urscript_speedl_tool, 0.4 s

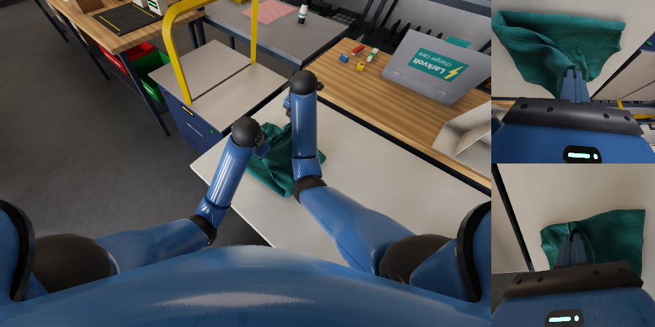R 200 571 544, 14 95 29, 72 11 -69, 5. L 51 572 389, 22 90 37, -72 -11 69, 4. Base. Head 0 60. Camera 736, 0 87 50, 100 0 0

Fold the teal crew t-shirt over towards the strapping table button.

speedl(in_tool([-0.015, -0.052, 0.051, -0.08, -0.12, -0.03]), a=5) # right
rq_move(255) # right
speedl(in_tool([0.027, 0.052, 0.046, 0.09, 0.15, -0.04]), a=5) # left
rq_move(252) # left
set_base([0.000, 0.000, 0.000])
set_head([0.00, 0.00])
